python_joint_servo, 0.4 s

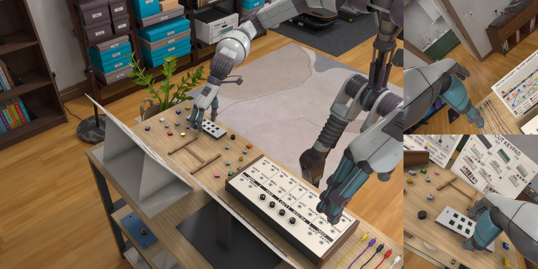R joints 28 55 -32 116 36 -57 30, 605 -282 29, 2 3 -100, 97 24 3, 68, tips 22 13 154, 34 102 155, 9 102 155. L joints 99 64 -59 88 73 -80 20, 771 487 483, 0 0 -100, -100 0 0, 119, tips 22 14 152, 30 -130 154, 6 -130 154. Torso joints 533. Base. Camera 1186 668 936, -38 -65 -66, -86 52 -1
right.servo_j([0.488, 0.953, -0.550, 2.017, 0.624, -1.002, 0.522])
right.gripper.move(0.068)
right.move_thumb(0.022, 0.013, 0.154)
right.move_index(0.034, 0.102, 0.155)
right.move_middle(0.009, 0.102, 0.155)
left.servo_j([1.725, 1.117, -1.038, 1.534, 1.271, -1.405, 0.356])
left.gripper.move(0.119)
left.move_thumb(0.022, 0.014, 0.152)
left.move_index(0.030, -0.130, 0.154)
left.move_middle(0.006, -0.130, 0.154)
torso.move(0.533)
base.move(0.000, 0.000, 0.000)

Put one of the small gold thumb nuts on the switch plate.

right.servo_j([0.510, 0.974, -0.533, 2.054, 0.658, -1.044, 0.529])
right.move_middle(0.009, 0.103, 0.155)
